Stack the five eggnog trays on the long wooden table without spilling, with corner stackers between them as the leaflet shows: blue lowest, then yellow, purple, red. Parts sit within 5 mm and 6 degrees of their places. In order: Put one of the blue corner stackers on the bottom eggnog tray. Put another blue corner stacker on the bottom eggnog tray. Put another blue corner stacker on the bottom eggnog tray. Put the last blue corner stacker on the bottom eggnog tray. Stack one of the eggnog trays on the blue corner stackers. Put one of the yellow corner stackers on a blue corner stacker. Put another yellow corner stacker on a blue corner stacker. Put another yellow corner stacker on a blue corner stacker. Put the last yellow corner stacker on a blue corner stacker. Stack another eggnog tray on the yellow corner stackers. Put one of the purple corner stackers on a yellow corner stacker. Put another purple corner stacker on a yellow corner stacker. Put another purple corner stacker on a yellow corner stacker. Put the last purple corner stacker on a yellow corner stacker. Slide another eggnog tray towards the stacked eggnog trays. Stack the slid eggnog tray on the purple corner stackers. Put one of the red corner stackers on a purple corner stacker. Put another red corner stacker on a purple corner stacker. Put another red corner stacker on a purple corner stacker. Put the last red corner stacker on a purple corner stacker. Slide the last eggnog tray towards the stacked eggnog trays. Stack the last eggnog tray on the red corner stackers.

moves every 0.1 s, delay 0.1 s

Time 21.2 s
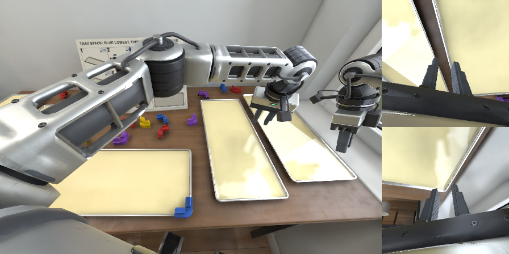C546 R614586310525591466581500559024e616522259 L563587339509597521408500539024e487529312

R501499497 L502499497 B499500509
B499500519
L499500501 B500500534
R499500502 B501500546
R499500502 L498500501 B501500555
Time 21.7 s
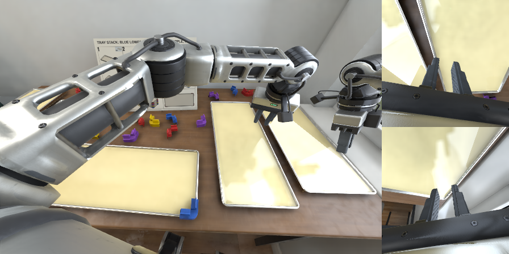C546 R614586310525591466581500559024e617522257 L563587339509597521408500539024e489529313

L499500500 B500500562
B500500569
R499500500 B501500573
B501500575
B501500574
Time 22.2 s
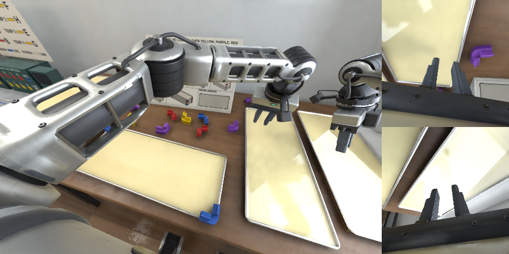C546 R614586310525591466581500559024e617522256 L563587339509597521408500539024e490529313

B500500572
B500500567
B500500561
B501500552
B501500542
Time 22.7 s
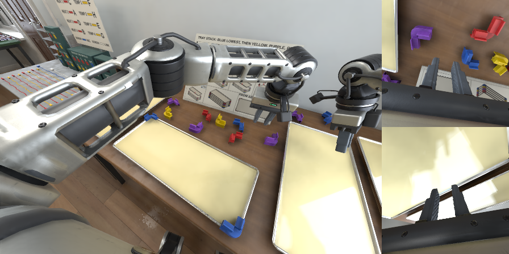C546 R614586310525591466581500559024e616522257 L563587339509597521408500539024e489529313

R501500499 B500500531
B500500519
L501499499
R501500499 L502500499
hold
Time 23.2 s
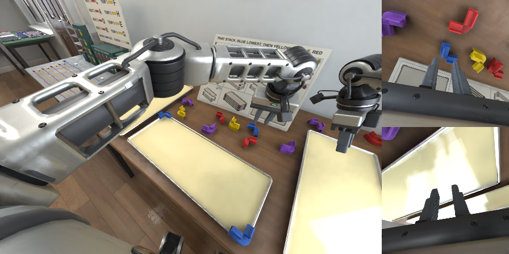C546 R614586310525591466581500559024e616522259 L563586339509597521408500539024e488529313

L500500500
hold
hold
hold
R503500502500498500500 L499502500
R507500505500494500500 L498506500
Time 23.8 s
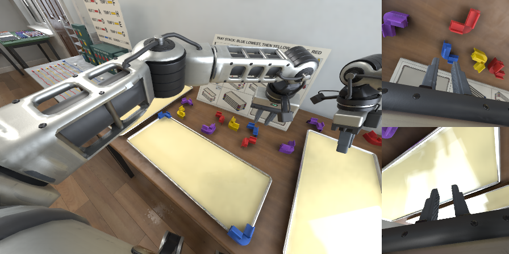C546 R614586310525591466581500559024e616522259 L563587339509597521408500539024e488529313

R517500511500487500500 L499513500
R527500518500479500500 L500520500499501500500
R536500525500472500500 L501523500
R541500529500468500500 L500521500500500500500
R543500530500467500500 L500515500
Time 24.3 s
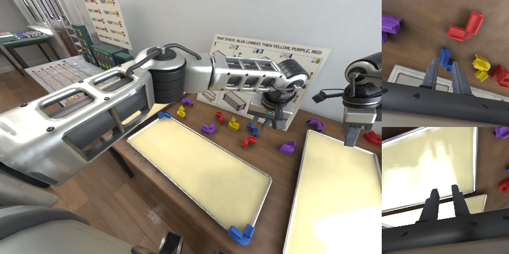C546 R626586318534591475559500581024e615523261 L563594339509598520408500540024e488533313

R543500530500466499500 L500508500
R542500531501465499500 L500503500
R541500531501466500500 L500501500500500500476
R537499527501470500500 L500500500
R530500523501475499500
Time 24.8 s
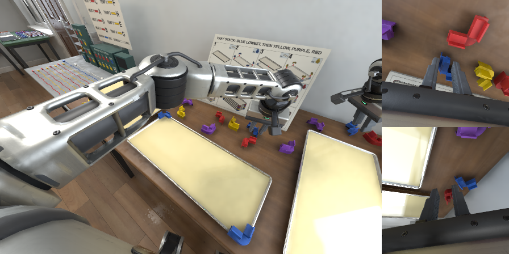C546 R649586334542591500499500600024e613526264 L563599339509597520408500540024e488535313

R519500516501484499500
R509500509500491500500
hold
R501500501
hold
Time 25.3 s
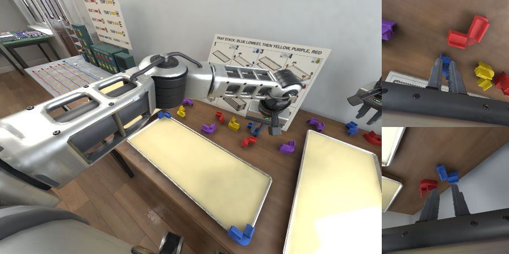C546 R658586342540591511472500596024e610530268 L563599339509597520408500540012e488535313

hold
R500502500 L500494500
R500506500501499499500 L500487500
R500513500 L499475500
R500520500500500500500 L498466500500499500500
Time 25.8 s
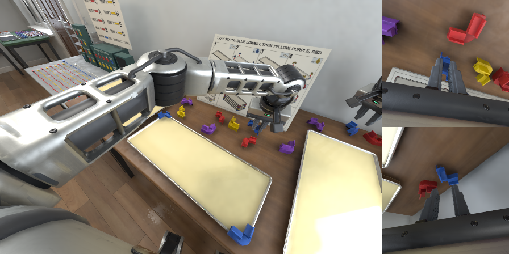C546 R658589342541590513472500596024e610531268 L563593339509597520408500540012e487532313

R500523500 L490469503500494500500
R500522500 L479480505500488500500
R500515500 L465491509500480500500
R500508500 L453498512500473501500
R500503500 L447500514500470500500
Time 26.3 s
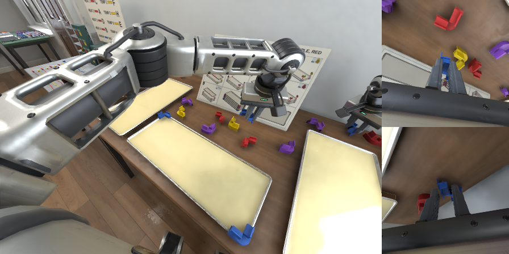C546 R658598342541590512472500596024e609536269 L551583342504597523401500517012e480526317

R500501500500500500476 L445500513499468500500
L444500513499468500500
L444500513500468501500
L444500513500468501500
L445500512499468500500
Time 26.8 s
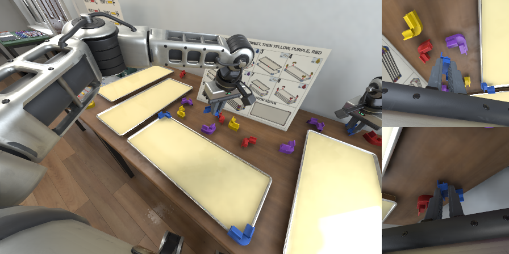C546 R658599342541590512472500596012e609536269 L520583349491597521409501458012e457523323

L445501512499468500500
L445501512500468500500
L445500512500468501500
L446500512500468501500
L446500512500468500500
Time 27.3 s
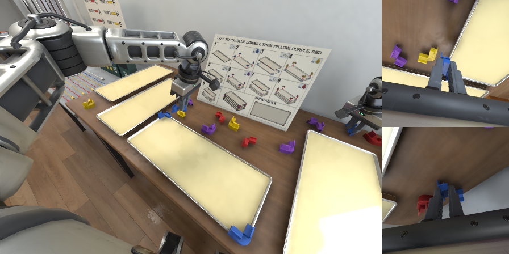C546 R658599342541590512472500596012e609536269 L490583355481597511450500413012e436524322

L446499512500468500500
L446499512500468500500e471499490
L446500512500469500500
L447500512500469500500
L447501511500468501500
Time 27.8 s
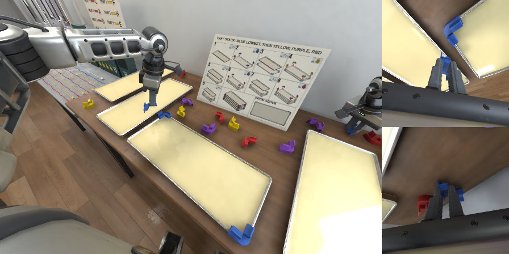C546 R658598342541590512472500596012e609536269 L460583362478598498509500400012e418524317

L447500511500468501500
L448500511500469500500
L453500511500472500500
L461500509500476500500
L474500506500485501500
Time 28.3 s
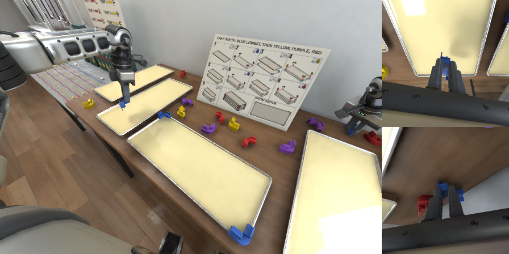C546 R658598342541590512472500596012e609536269 L432583368483598486563500422012e409527312

L487500503500493501500
L496500502500497500500
L499500501
hold
hold
L504499498500503501500
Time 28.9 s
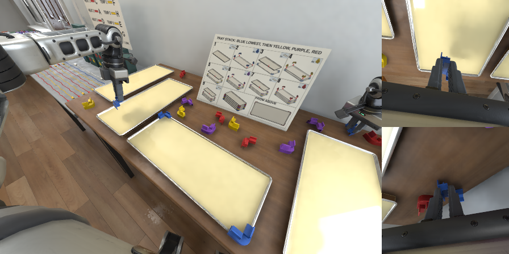C546 R658598342541590512472500596012e609536269 L427583369485597484571500430012e408527311

L509499494501506501500
L519500487501514500500
L530500481500522500500e496496497
L540500475499527500500e500493499
L545500472499531499500
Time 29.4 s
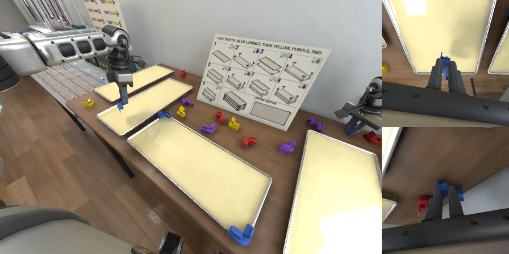C546 R658599342541590512472500596012e609537269 L437583362480597490550501414012e406526310

L546500471499532499500
L547500471499532500500
L548500471499532500500
L548500471500533500500
L547500471500533500500
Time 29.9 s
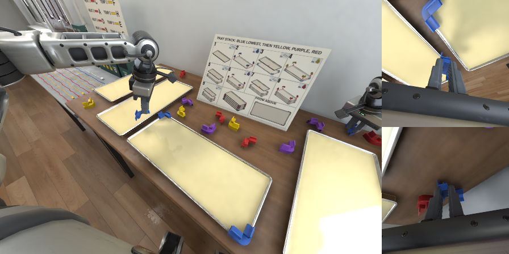C546 R658598342541590512472500596012e609536269 L461583348477597501497500400012e410524312

L547501471499532500500e526494512
L548500471499532499500
L549500471500533499500
L549500470500533500500
L548500470500532500500
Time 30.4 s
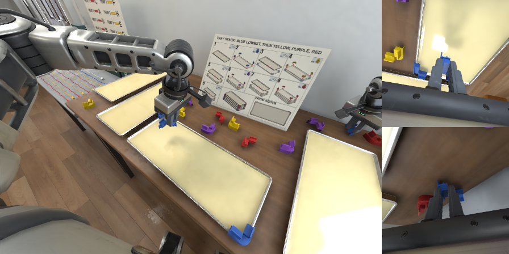C546 R658598342541590512472500596012e609536269 L487583332482597514438500421012e425522319

L548500471499532500500
L549500471499532500500e542496505
L549500470500532500500e544496502
L549500470500533499500e543498499
L549501469500533499500
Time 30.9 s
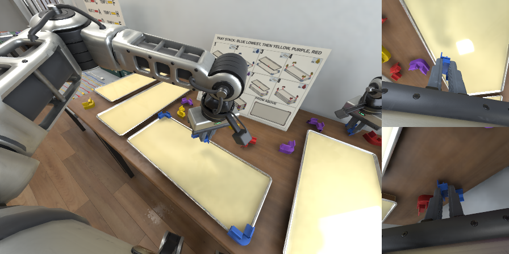C546 R658599342541590512472500596012e609536269 L514583316493597522404499472012e449520323

L549500469500532499500
L549500469500532500500
L549500469500532500500
L546501470500531500500
L541503473500528499500
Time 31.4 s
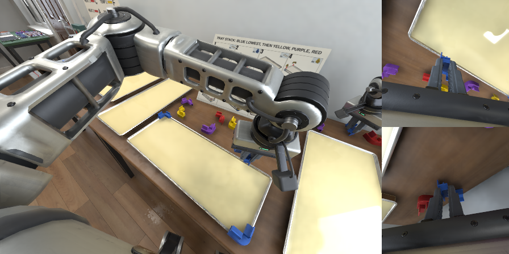C546 R658598342541590512472500596012e609536269 L544584297508597521408499539012e478522317

L530512481500521499500
L519519489500513499500
L508518495
L502513499500501500500
L500507500
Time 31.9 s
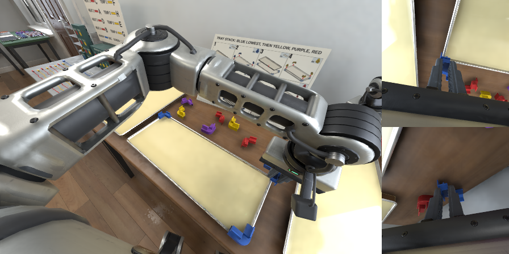C546 R658598342541590512472500596012e609536269 L556590289514597518422500563012e486526314

hold
hold
hold
L499502500
L498505499499500500500
L498507499
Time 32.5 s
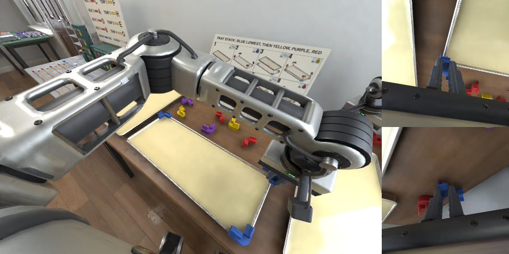C546 R658598342541590512472500596012e609536269 L556592289514597518422500563012e486527314

L498508500
L498506500
L497504500
L497503500
L498504499
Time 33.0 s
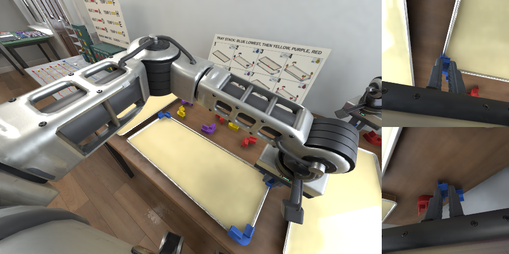C546 R658598342541590512472500596012e609536269 L555595289515597517422500563012e485529314

L498505500
L499504500
L499503500
L499501499500500501514
L499501499500500500512
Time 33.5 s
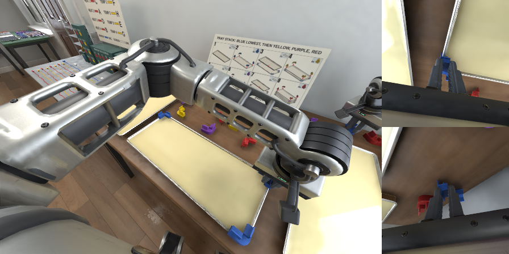C546 R658598342541590512472500596012e609536269 L555597289515597517422501563012e485530314

hold
hold
hold
hold
R500494500 L500494500
R500486500 L499487501501499501500
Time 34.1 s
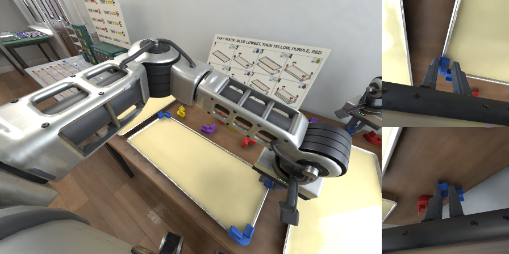C546 R658598342541590512472500596012e609536269 L555597289515597517422501563024e485530315

R500473499 L497480504500497501500
R497465499500501500500 L493477508500495500497
R488470496500504500500 L481483518499488501507
R476481491500508500500 L469493528498480501500
R461492485499514500500 L462499536498474501500
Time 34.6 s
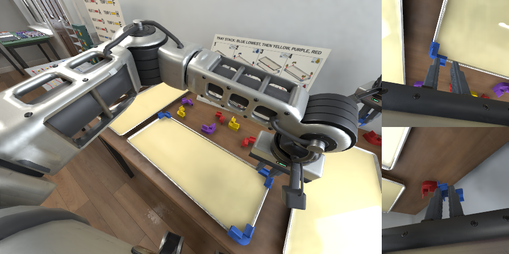C546 R654584340542590511476499597012e612529266 L548588295511598518414500551021e480525316

R448498481499518501500e505484490 L458500541498472501500
R442500479500520501500 L455500542497471501500
R440500477500522501500 L455501541497470501500
R439501477499522501500 L456501541497470501500
R438501478499522501500 L457500541498470500500
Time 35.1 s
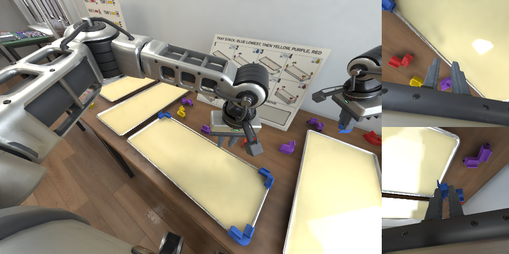C546 R625583329542590496511499599012e614521261 L525588317500599516400500499021e457524323

R438501478499522500500 L457500541498471499500
R438501478499521500500 L457500541497471499500
R438501478500521501500e486496515 L457500541497470500500
R438501478500522501500 L457500541498470500500
R437500478499522501500 L457500541499471499500
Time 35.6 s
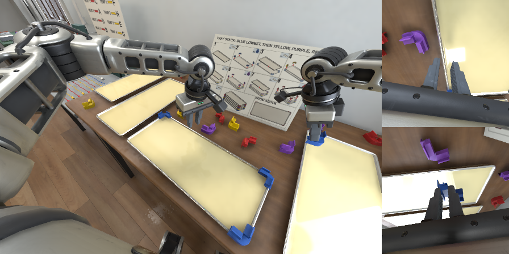C546 R592583317538591480549499587012e609519267 L501588340494599509417500445021e435526322

R436501478499521501500 L457501541499471498500
R437501478500521501500 L458500541498470498500e481500494
R437501478500522501500 L459500541499470498500
R436501479499522501500 L459499541500471498500
R436500479499522501500e473499518 L458500541499471497500
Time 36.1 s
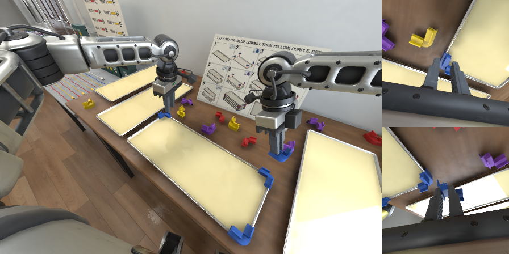C546 R558583305526591467580499561012e599519276 L477588362494600502460500408021e422527319

R436500479500522501500 L458500542500471497500
R437501479500521501500 L459500541500471498500
R442501481499519501500 L463500538501473498500
R450500485499517501500 L468500533501477498500
R466500490500512501500 L479500522501485499500
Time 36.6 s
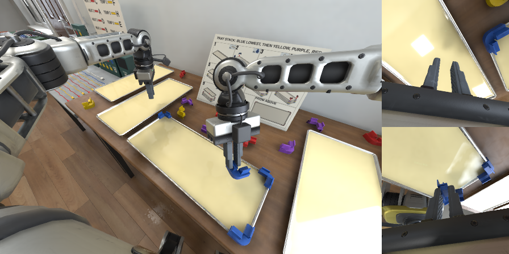C546 R526583293512591459596499527012e584519284 L455588384499600499513500401021e423530319

R482500494500506501500 L490500511501493500500
R493500497 L498500504
L500500501500499501500
hold
R500500501
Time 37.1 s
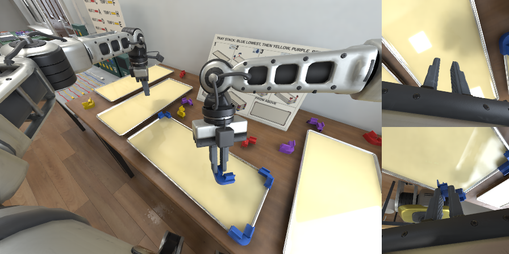C546 R519583291508591458598500519012e580520286 L450588388500600500524500403021e426531320

hold
B499500497
B498500493
B497500489
B496500484
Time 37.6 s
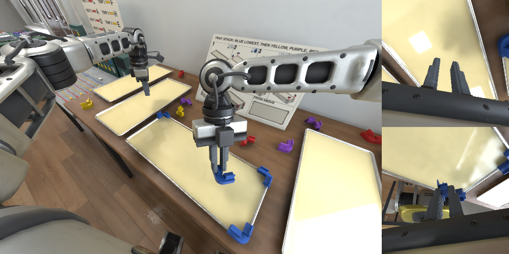C546 R519583291508591458598500519012e579520287 L450588388500600500524500403021e426531320

B495500480
L501500501 B494500475
B493500470
L501500500 B491500466
B490501462
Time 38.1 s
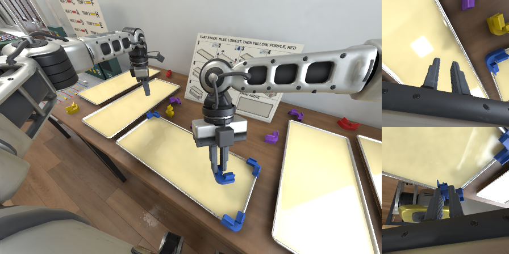C546 R519583291508591458598500519012e579520286 L451588388500600500524500403021e427531320

B489501458
B489501454
R501500500500501500500 B488500450
B487500446
L501499500 B485501443
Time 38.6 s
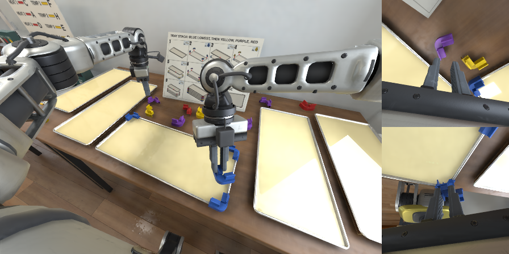C546 R519583291508591458598500518012e580520286 L451588388499600500524500403021e427531320

B484501440
L500500500 B484501436
B483501433
B482501430
R500500499 B482501428
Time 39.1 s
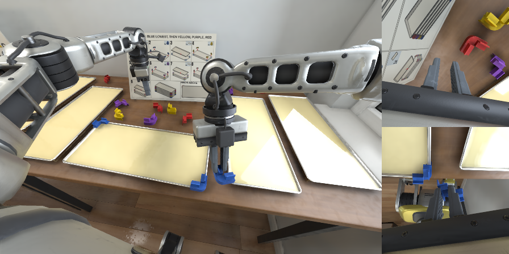C546 R519583291508591458598500518012e578520289 L451588388499600499524500403021e425531319

L500500500501501500500 B482501425
B481502423
B480502421
B479501420
B479501418
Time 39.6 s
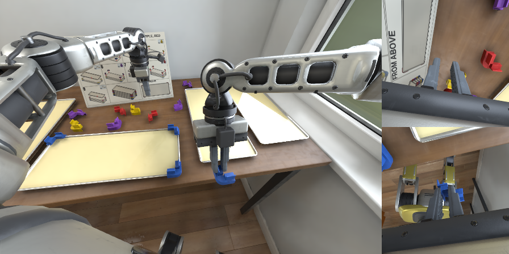C546 R519583291508591458598500518012e578520290 L451588389499600500523500403021e424531319

B479502417
B479502416
L500500500 B479502415
B479502415
B479501415
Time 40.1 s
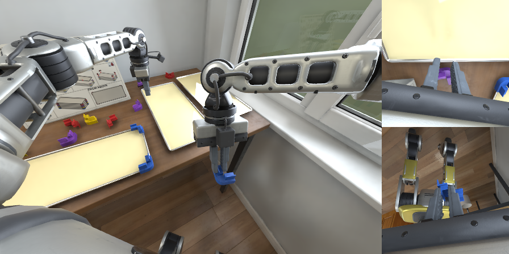C546 R519583291508591458598500518012e578520290 L451588389499600500523500403021e424531319

B478501415
B478502415
B479502415
B479502416
B479501417
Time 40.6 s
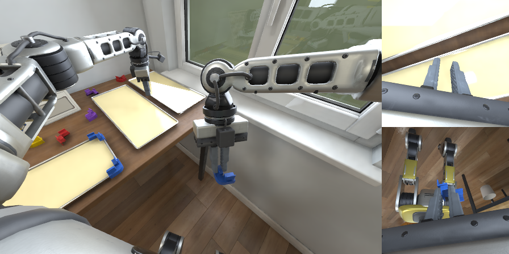C546 R519583291508591458598500518012e578520290 L451588389499600500523500403021e424531319

B480501419
B480502420
B480502422
L499500500500500499500 B481501424
B482501426
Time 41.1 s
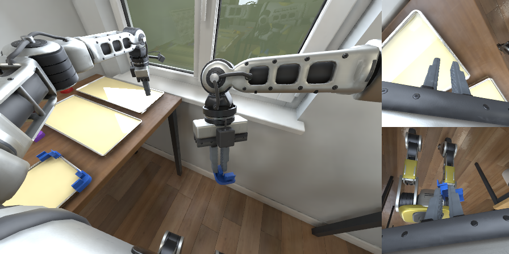C546 R519583291508591458598500518012e578520290 L451588389500600500523500403021e424531319

L500500500 B482501429
B482501432
B483501435
B485501437
B486501440
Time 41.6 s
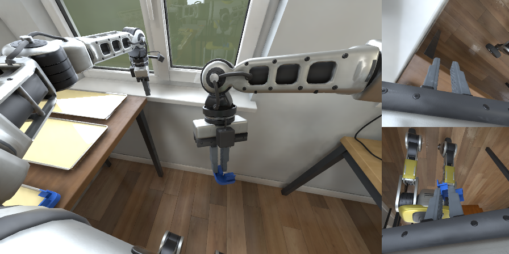C546 R519583291508591458598500518012e580520286 L451588388500600500523500403021e427531321

B486501444
L499500500 B486501448
B487500452
L499500500 B489500456
B490500460
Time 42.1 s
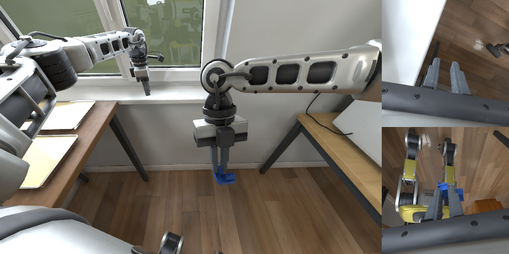C546 R519583291508591458598500518012e579520288 L451588389500600500523500403021e425531320

B491501464
B492500468
B493500472
L500500500 B494500477
R499500500 B496500482
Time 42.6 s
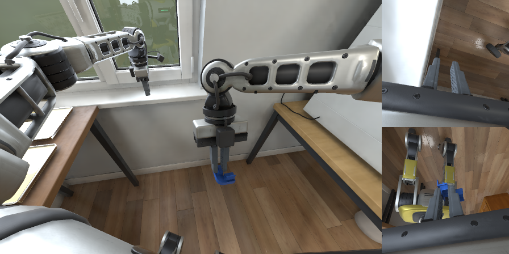C546 R519583291508591458598500518012e580520286 L451588388500600500523500403021e426531320

R498500501500499500500 L498500500500499500500 B497500486
R499500501 B498500490
hold
B497500502
B492500509
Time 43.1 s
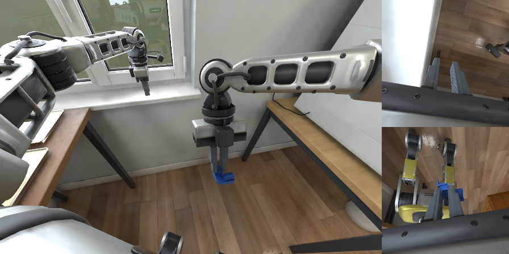C546 R519583291508591458598500519012e579520286 L450588388500600500524500403021e426531320

B484500518
B476500527
L498500498 B468499535
B461498543
L499499499 B454498551
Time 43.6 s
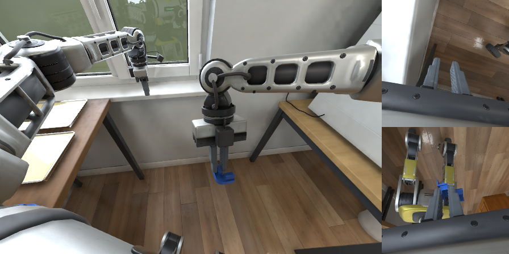C546 R519583291508591458598500519012e581520287 L450588388500600500524500403021e428531323

B449498558
B444497563
B440496568
L500499499 B436495572
B433495576
